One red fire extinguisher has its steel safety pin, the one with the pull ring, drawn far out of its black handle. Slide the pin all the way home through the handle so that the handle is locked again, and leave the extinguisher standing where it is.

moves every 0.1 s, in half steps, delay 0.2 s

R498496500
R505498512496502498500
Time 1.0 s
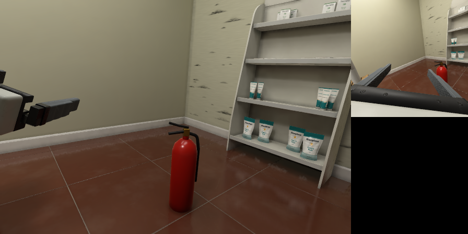C513 R434512344491507599594533506128

R514504531490502495500
R524508556479504492500
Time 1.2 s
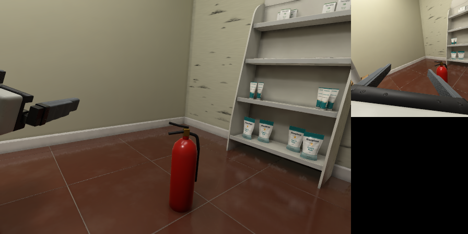C513 R434512345492508599594532505128

R536512579473508488500
R543514593469512488500
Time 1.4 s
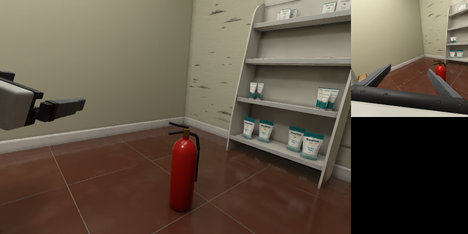C513 R437513351493515599595530502128

R548516597469514490500
R548516597471516490500
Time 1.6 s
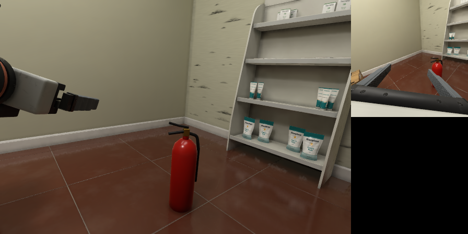C513 R442515360498526596597525495128

R550514596473518490500
R550514596475520492500
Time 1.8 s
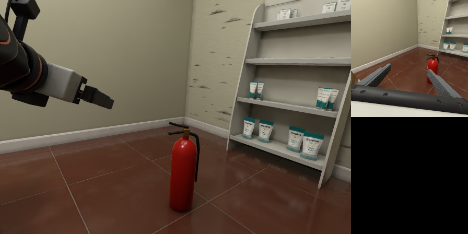C513 R447517371503536593597521488128

R547514595478522496500
R547514595478522496500
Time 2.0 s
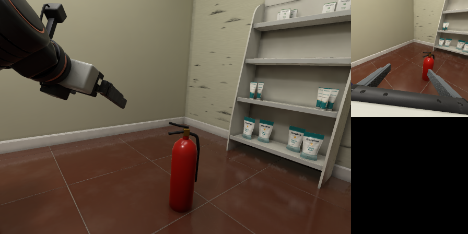C513 R453519381511544589597517480128

R549512594480522496500
R550512596484522497500
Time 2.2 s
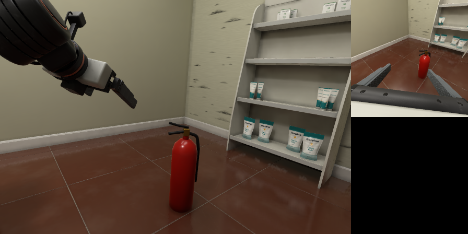C513 R458521391518551584595514472128

R547512595486522497500
R547514595486522497500
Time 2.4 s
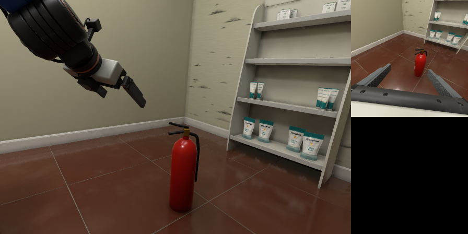C513 R465523404526557578592510462128

R547514595486522497500
R547514595488522499500
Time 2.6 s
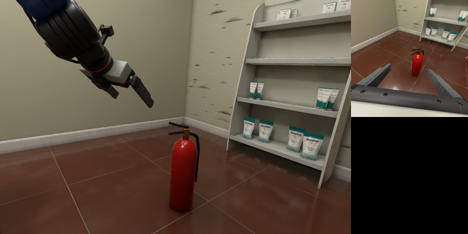C513 R469525412531560574589508456128

R547514595490522499500
R549514594492522499500
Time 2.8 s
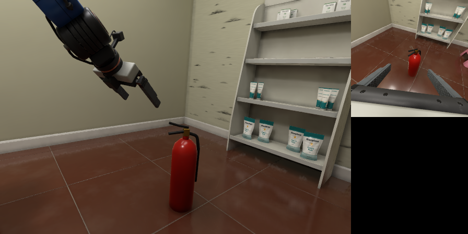C513 R474527422536564568586505449128

R549516594494522498500
R549516594494522498500
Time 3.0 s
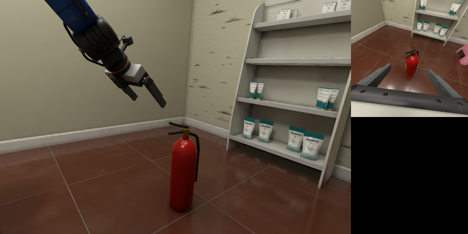C513 R481529435543566561580503440128

R549518594496522498500
R549516592496522500500
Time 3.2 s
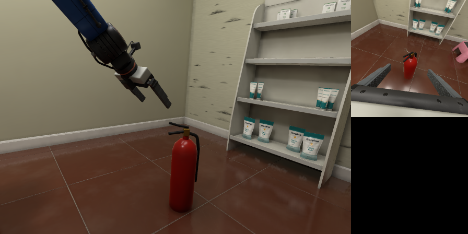C513 R484531442547567557577502436128

R549516590498522500500
R551518590498520498500
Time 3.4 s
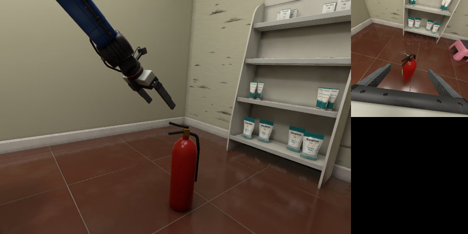C513 R489534452551568552571501430128

R551524590500520498500
R551532588500520500500
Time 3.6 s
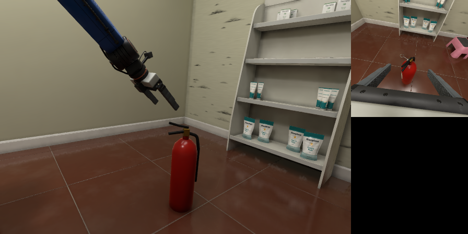C513 R494537461555569548566500425128

R551540586500520500500
R546546575502518500500
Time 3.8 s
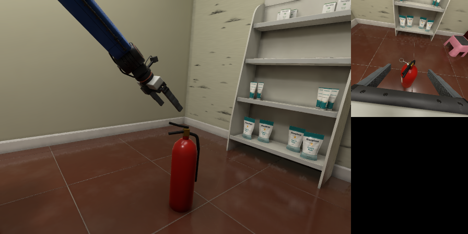C513 R500540471558569543560500420128

R537548557502516500500
R529542536500512500500
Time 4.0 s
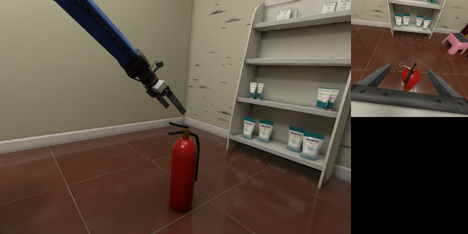C513 R505546479560570539554501416128

R520536521500510500500
R511522509
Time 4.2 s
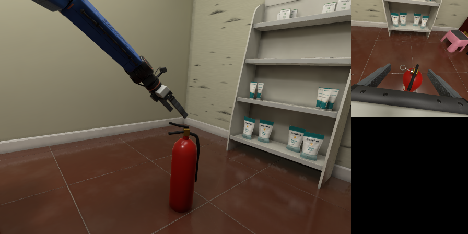C513 R508551484561570536550501413128

R502510504500502498500
hold
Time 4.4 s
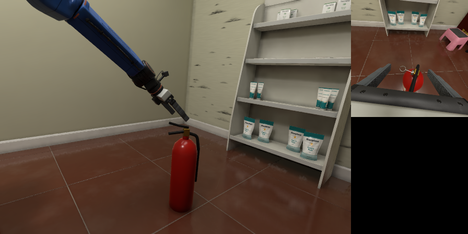C513 R509555485562570535548501412128

hold
hold
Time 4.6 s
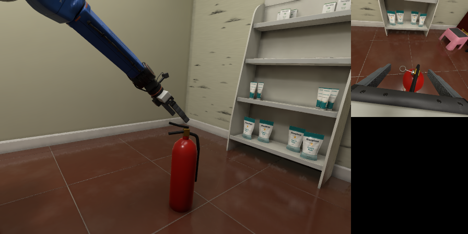C513 R509555485563570534548500412128

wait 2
R498492500
hold
